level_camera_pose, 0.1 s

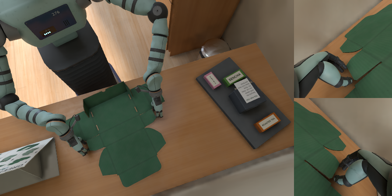R -338 966 98, 17 98 -3, 46 -10 -88, 25, tips 13 21 104, 17 57 105, 3 58 105. L 15 966 272, -9 98 -16, -42 11 90, 24, tips 13 -21 105, 18 -57 105, 3 -58 105. Base. Camera 983, -3 94 34, 100 3 0
R416741274517598497546490412025t500500500i500500500m500500500 L504742318491598484458511590024t500500500i500500500m500500500 B500500500

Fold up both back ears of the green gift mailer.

R417740277529595489538478410025i501500500m500499501 L503741319491595471452521585024i501499500
